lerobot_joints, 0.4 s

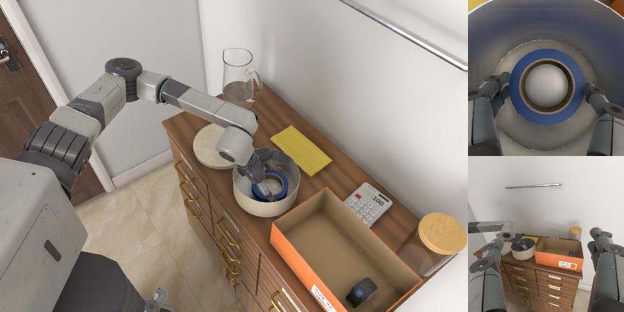R joints 43 56 -22 137 -98 37 -88, 422 -29 403, 48 87 -7, 88 -48 1, 126, tips 0 -75 146, 12 74 147, -12 74 147. L joints -22 75 20 114 -124 67 -46, 479 481 29, 42 17 -89, 37 -93 0, 107, tips 0 64 146, 12 -60 147, -12 -59 147. Torso joints 256. Camera 503 -118 924, -13 60 -79, 98 19 -2
{"right_j1.pos": 43.1, "right_j2.pos": 55.7, "right_j3.pos": -21.9, "right_j4.pos": 137.2, "right_j5.pos": -98.4, "right_j6.pos": 36.7, "right_j7.pos": -88.5, "right_grip.pos": 100, "right_thumb_x.pos": 0.0, "right_thumb_y.pos": -74.9, "right_thumb_z.pos": 145.6, "right_index_x.pos": 11.5, "right_index_y.pos": 73.6, "right_index_z.pos": 146.7, "right_middle_x.pos": -11.5, "right_middle_y.pos": 73.6, "right_middle_z.pos": 146.7, "left_j1.pos": -21.8, "left_j2.pos": 74.8, "left_j3.pos": 20.1, "left_j4.pos": 114.4, "left_j5.pos": -124.5, "left_j6.pos": 67.3, "left_j7.pos": -45.6, "left_grip.pos": 85, "left_thumb_x.pos": 0.0, "left_thumb_y.pos": 64.2, "left_thumb_z.pos": 145.7, "left_index_x.pos": 11.5, "left_index_y.pos": -59.7, "left_index_z.pos": 146.7, "left_middle_x.pos": -11.5, "left_middle_y.pos": -59.3, "left_middle_z.pos": 146.6, "t1.pos": 255.8}

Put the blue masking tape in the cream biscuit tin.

{"right_j1.pos": 43.1, "right_j2.pos": 55.7, "right_j3.pos": -21.8, "right_j4.pos": 137.2, "right_j5.pos": -98.4, "right_j6.pos": 36.7, "right_j7.pos": -88.4, "right_grip.pos": 100, "right_thumb_x.pos": 0.0, "right_thumb_y.pos": -74.9, "right_thumb_z.pos": 145.6, "right_index_x.pos": 11.5, "right_index_y.pos": 73.6, "right_index_z.pos": 146.8, "right_middle_x.pos": -11.5, "right_middle_y.pos": 73.6, "right_middle_z.pos": 146.8, "left_j1.pos": -21.8, "left_j2.pos": 74.8, "left_j3.pos": 20.1, "left_j4.pos": 114.5, "left_j5.pos": -124.5, "left_j6.pos": 67.3, "left_j7.pos": -45.6, "left_grip.pos": 95, "left_thumb_x.pos": 0.0, "left_thumb_y.pos": 69.6, "left_thumb_z.pos": 145.7, "left_index_x.pos": 11.5, "left_index_y.pos": -67.6, "left_index_z.pos": 146.7, "left_middle_x.pos": -11.5, "left_middle_y.pos": -68.2, "left_middle_z.pos": 146.7, "t1.pos": 255.8}
